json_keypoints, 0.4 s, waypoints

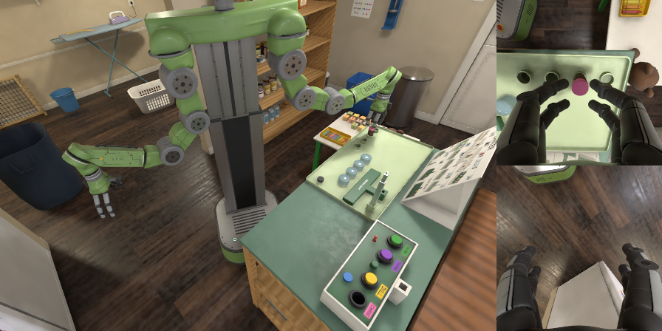R 188 -583 107, 0 0 -100, 100 -10 0, 126, tips 18 -74 147, 18 74 147, -18 74 147, -18 -74 147. L 22 726 94, 0 0 -100, -50 87 0, 30, tips 19 23 147, 18 -24 147, -18 -23 147, -18 23 147. Base. Camera 927 -115 853, -72 11 -69, 22 97 -8
{"right": {"points": [187.7, -583.2, 226.7, 115.4, -575.7, 106.5, 260.8, -590.2, 106.9], "thumb": [18.4, -73.8, 146.7], "index": [18.4, 73.7, 146.7], "middle": [-18.4, 73.7, 146.7], "ring": [-18.4, -73.7, 146.7]}, "left": {"points": [21.3, 726.4, 213.8, 9.1, 748.3, 93.8, 34.0, 704.5, 93.8], "thumb": [18.9, 22.9, 146.8], "index": [18.4, -23.5, 146.6], "middle": [-18.4, -22.9, 146.6], "ring": [-18.4, 23.3, 146.7]}, "base": [0.0, 0.0, 0.000]}

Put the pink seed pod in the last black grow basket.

{"right": {"points": [187.7, -583.1, 226.7, 115.4, -575.6, 106.5, 260.8, -590.1, 107.0], "middle": [-18.4, 73.6, 146.7], "ring": [-18.4, -73.6, 146.7]}, "left": {"points": [22.0, 726.0, 187.8, 9.7, 748.3, 67.8, 34.7, 704.3, 67.8], "thumb": [18.9, 23.0, 146.8], "index": [18.4, -23.5, 146.7], "middle": [-18.4, -23.2, 146.7], "ring": [-18.4, 22.6, 146.8]}}
